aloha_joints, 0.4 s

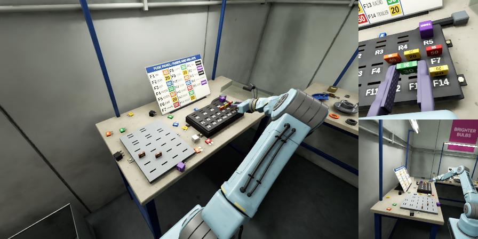R joints 90 48 25 81 48 63 45, 386 -581 91, 93 0 -37, 0 -100 0, 28. Torso joints 425. Base. Head -38 38. Camera 7 131 561, 61 -49 -62, -62 -78 0
[1.570, 0.842, 0.430, 1.417, 0.836, 1.094, 0.789, 0.38, 0.425, 0.000, 0.000, 0.000, -0.670, 0.670]

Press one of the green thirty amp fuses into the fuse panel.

[1.572, 0.870, 0.437, 1.419, 0.845, 1.087, 0.752, 0.00, 0.425, 0.000, 0.000, 0.000, -0.670, 0.670]
